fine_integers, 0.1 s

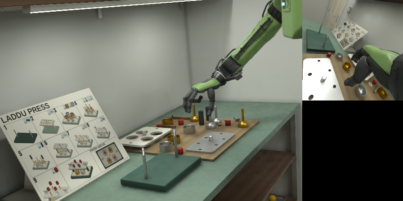R 349 -489 125, 28 15 -95, 91 27 31, 72, tips 15 3 124, 24 88 125, 6 92 125, -10 41 66. Base. Camera 405 1108 521, 8 -98 -21, -99 -6 -10
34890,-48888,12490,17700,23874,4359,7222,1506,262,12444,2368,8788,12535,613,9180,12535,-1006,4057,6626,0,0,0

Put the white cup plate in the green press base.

34855,-48684,13536,16248,24096,5783,5002,1506,1462,12444,2368,7588,12535,613,7980,12535,-1005,4065,6627,5,0,1
